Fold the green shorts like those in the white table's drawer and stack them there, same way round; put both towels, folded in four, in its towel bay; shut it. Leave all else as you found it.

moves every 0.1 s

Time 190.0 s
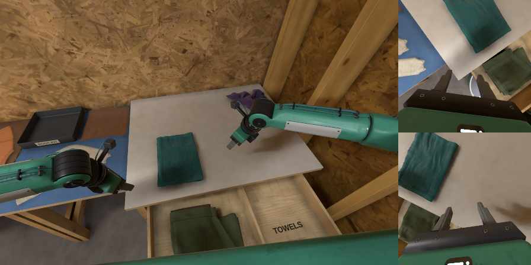C549 R534645365476595521565499576062e629578313 L435645322518594527583500444061e345574264 E494549

R478508503499485497500 L512508523499512501500e512502527
R478507501499485497500 L512507522500513501500
R478507501499485497500 L512507521500513501500
R478508502500485497500 L512508522499512501500
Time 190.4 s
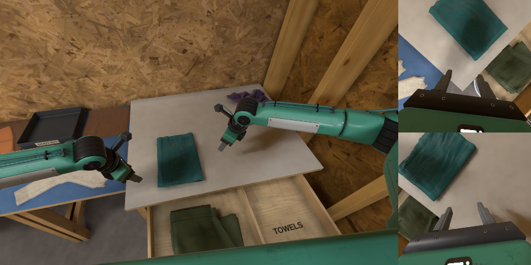C549 R524649367477596514545498589062e620580320 L440649332521595522571501429061e351575274 E494549

R478508503500486497500 L511508523499512501500
R478508503499485497500 L511508523500513501500
R478508503499485497500 L512508522500512501500
R479508502499486497500 L512507522500512502500
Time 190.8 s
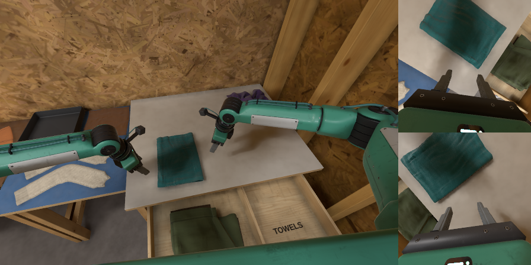C549 R514653368479597508523497597062e609581326 L445654343524596517556501417061e357577284 E494549

R479507502499486498500 L512507522499512502500
R479507503499485498500e472501513 L511508522499512501500
R478508503499485497500 L511508522500512501500e519501522
R478507503500485497500 L511508523500512501500
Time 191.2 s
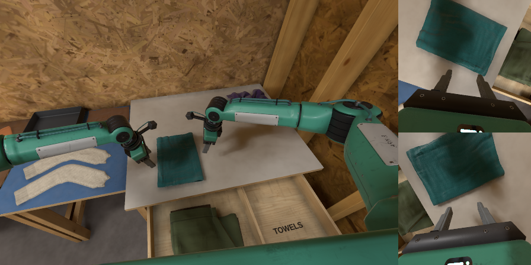C549 R504657370482598501501499600062e597582332 L450657353524596511539501408061e365578294 E494549

R479507503499485497500 L511507523499513501500
R479507503499486497500 L512507522499513501500
R483511503500489498500 L510511518500509501500
R492518502500495499500 L505518509
